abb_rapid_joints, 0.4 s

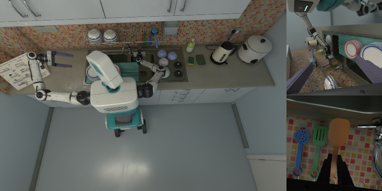R joints 61 35 -87 75 -28 -48 109, 757 -250 127, 99 -9 -12, 9 100 0, 15. L joints 91 82 -65 79 147 -102 23, 402 362 398, 8 -86 -50, -5 50 -86, 128. Torso joints 366. Base. Camera -391 -174 1350, 39 -3 -92, -12 -99 -2
T_ROB_R: MoveAbsJ [60.8,35.1,-86.5,75.2,-27.8,-48.3,108.8], vmax, fine, tool0;
T_ROB_R: g_MoveTo 15.3;
T_ROB_L: MoveAbsJ [91.0,81.6,-64.6,78.8,146.6,-101.8,23.2], vmax, fine, tool0;
T_ROB_L: g_MoveTo 128.0;
Set_torso [365.7];
Set_base [0.0,0.0,0.0];

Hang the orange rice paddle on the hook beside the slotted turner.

T_ROB_R: MoveAbsJ [62.5,31.9,-84.9,68.1,-28.8,-44.0,109.5], vmax, fine, tool0;
T_ROB_R: g_MoveTo 0.4;
Set_base [-0.1,0.0,0.0];
